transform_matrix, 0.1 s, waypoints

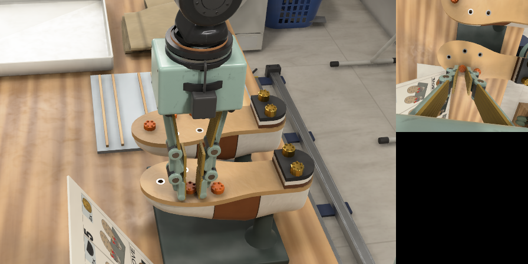R 659 83 1052, 0 0 -100, -100 0 0, 20. Base. Camera 818 810 1737, -17 -77 -62, -98 18 5
matrix: -0.003 -1.000 0.000 0.659 -1.000 0.003 0.001 0.083 -0.001 0.000 -1.000 1.052; gripper: 0.020
base: 0.000 0.000 0.000

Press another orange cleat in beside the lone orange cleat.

matrix: 0.002 -1.000 0.001 0.659 -1.000 -0.002 0.001 0.083 -0.001 -0.001 -1.000 1.044; gripper: 0.010
base: 0.000 0.001 0.000
